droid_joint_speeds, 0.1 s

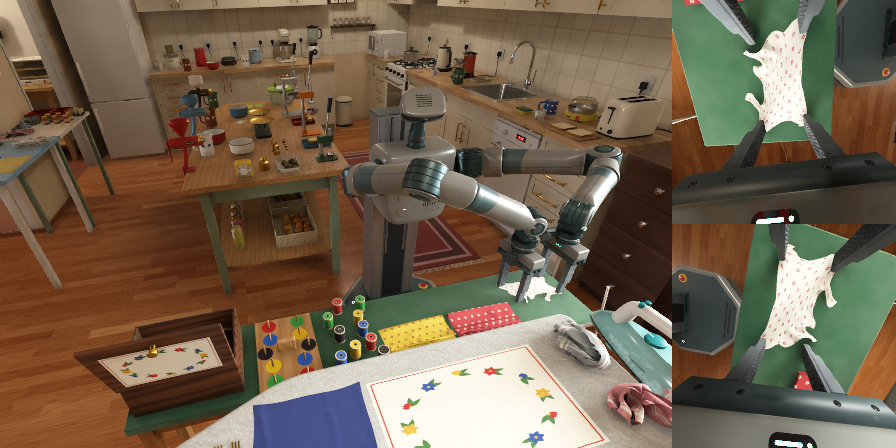R joints 116 -3 -119 91 -61 62 -15, 551 108 813, 0 1 -100, 100 7 0, 67. L joints 106 49 -106 113 98 -81 -26, 557 257 813, 0 -2 -100, -100 -3 0, 70. Torso joints 525. Base. Camera 1226 -654 1633, -81 23 -54, 29 96 -3

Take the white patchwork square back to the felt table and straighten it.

[0.01, 0.00, 0.00, 0.02, 0.00, -0.01, 0.02, 0.47, 0.00, 0.00, 0.00, 0.00, 0.00, 0.00, 0.00, 0.45, 0.000, 0.000, 0.000, 0.00]
